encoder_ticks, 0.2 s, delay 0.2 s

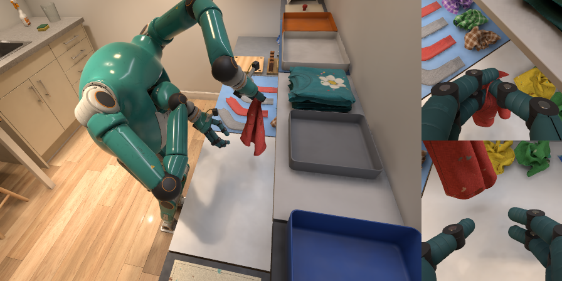R joints 52 35 -55 141 -164 113 -14, 393 -80 214, 71 5 -71, 8 -100 1, 37, tips 0 -28 145, 12 26 146, -12 26 147. L joints 135 14 -110 72 -77 91 34, 508 -12 369, 43 51 -74, 77 -64 0, 0, tips 0 2 144, 12 -1 146, -12 0 146. Torso joints 485. Base. Camera 526 -729 877, -20 67 -71, 97 22 -7
2641,2444,1421,3653,187,3334,1884,37,0,-28,145,12,26,146,-12,26,147,3579,2203,800,2867,1168,3081,2438,0,0,2,144,12,-1,146,-12,0,146,485,0,0,2048

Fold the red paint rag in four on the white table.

2944,2421,1170,3570,389,3362,2322,37,0,-27,145,12,26,146,-12,26,147,3581,2205,801,2870,1168,3082,2440,0,0,-23,126,12,23,132,-12,21,132,485,0,0,2048
